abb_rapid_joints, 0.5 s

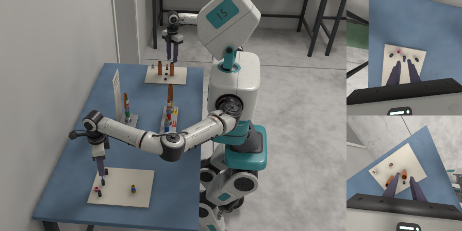R joints 136 77 -127 98 -79 97 -37, 407 -464 964, 0 0 -100, -82 57 0, 40. L joints 100 56 -93 68 -87 97 -144, 532 447 938, 0 0 -100, 41 -91 0, 24. Torso joints 305. Base. Camera 78 1370 2008, 13 -77 -62, -98 -18 1
T_ROB_R: MoveAbsJ [136.1,77.0,-126.9,97.8,-79.3,96.8,-37.0], vmax, fine, tool0;
T_ROB_R: g_MoveTo 40.2;
T_ROB_L: MoveAbsJ [99.6,56.3,-92.8,68.1,-87.1,96.8,-144.0], vmax, fine, tool0;
T_ROB_L: g_MoveTo 23.9;
Set_torso [305.1];
Set_base [0.0,0.0,0.0];

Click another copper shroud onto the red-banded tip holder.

T_ROB_R: MoveAbsJ [126.0,79.1,-123.6,100.0,-83.3,90.5,-36.2], vmax, fine, tool0;
Set_base [0.2,0.0,0.0];
